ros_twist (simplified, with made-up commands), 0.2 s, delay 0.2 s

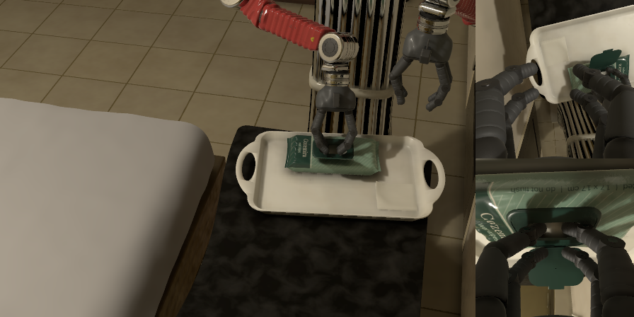R 530 10 51, 50 7 -86, -14 99 0, 17, tips 18 -17 147, 18 16 146, -18 17 146, -18 -17 147. L 598 181 269, 17 -5 -98, -9 -100 3, 42, tips 18 29 146, 18 -29 147, -18 -29 147, -18 29 147. Camera 1809 151 1114, -73 -22 -65, -25 97 -4

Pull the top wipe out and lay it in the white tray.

right_twist: {linear: {x: 0.003, y: -0.001, z: 0.000}, angular: {x: -0.04, y: 0.01, z: 0.00}}
right_gripper: {position: 0.016}
right_thumb: {thumb_x: 0.000, thumb_y: 0.011, thumb_z: 0.000}
right_index: {index_x: 0.000, index_y: -0.011, index_z: -0.002}
right_middle: {middle_x: 0.000, middle_y: -0.010, middle_z: -0.002}
right_ring: {ring_x: 0.000, ring_y: 0.012, ring_z: -0.001}
left_twist: {linear: {x: 0.000, y: 0.000, z: 0.000}, angular: {x: 0.00, y: 0.00, z: 0.00}}
left_gripper: {position: 0.041}
left_thumb: {thumb_x: 0.000, thumb_y: 0.000, thumb_z: 0.000}
left_index: {index_x: 0.000, index_y: 0.000, index_z: 0.000}
left_middle: {middle_x: 0.000, middle_y: 0.000, middle_z: 0.000}
left_ring: {ring_x: 0.000, ring_y: 0.000, ring_z: 0.000}
